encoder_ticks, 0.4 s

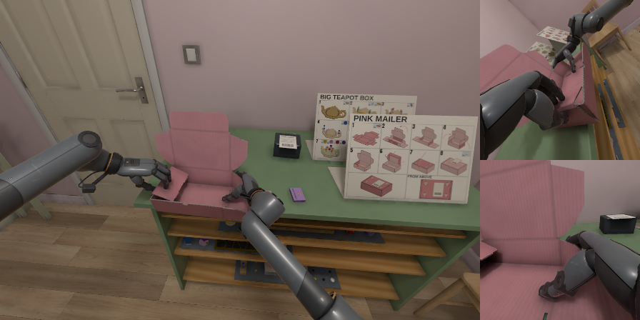R joints 22 11 -32 92 -8 -39 79, 676 13 824, 40 63 -66, 91 -30 27, 78, tips 27 0 124, 28 95 124, 6 93 125, -16 88 121. L joints 48 69 -41 85 124 -60 -68, 636 255 876, 21 -24 -95, -21 93 -28, 26, tips 16 -30 124, 26 -70 124, 6 -74 124, -15 -70 121. Torso joints 549. Base. Camera 136 -2 1322, 82 -2 -57, -3 -100 0
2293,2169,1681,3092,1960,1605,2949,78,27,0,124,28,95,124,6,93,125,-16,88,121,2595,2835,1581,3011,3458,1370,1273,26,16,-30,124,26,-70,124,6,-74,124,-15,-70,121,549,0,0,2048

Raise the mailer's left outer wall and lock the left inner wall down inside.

2291,2163,1681,3070,1939,1618,2950,79,17,-2,124,28,93,125,6,93,125,-16,89,121,2539,2875,1598,3075,3472,1497,1358,10,19,-37,122,26,-67,124,6,-72,123,-15,-69,120,548,0,0,2048
